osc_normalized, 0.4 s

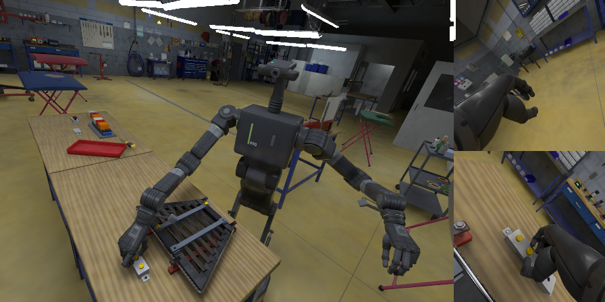R 653 -206 870, 0 -1 -100, 100 6 0, 14, tips 17 26 107, 17 67 107, 6 43 74, -10 40 66, -21 39 60. L 332 565 1043, 36 9 -93, -90 -24 -37, 23, tips 16 -28 125, 24 -65 126, 6 -65 125, -10 -40 66, -22 -39 60. Base. Camera 1014 218 1587, -84 -35 -43, -44 88 15

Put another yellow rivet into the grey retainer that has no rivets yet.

[0.000, 0.000, 0.000, 0.000, 0.000, 0.000, 0.87, -0.001, 0.031, 0.000, 0.007, -0.044, 0.002, 0.000, 0.000, 0.000, 0.000, 0.000, 0.000, 0.000, 0.000, 0.000, 0.000, 0.000, 0.000, 0.000, 0.000, 0.000, 0.53, 0.000, 0.000, 0.000, 0.000, 0.000, 0.000, 0.000, 0.000, 0.000, 0.000, 0.000, 0.000, 0.000, 0.000, 0.000, 0.000, 0.000, 0.000]
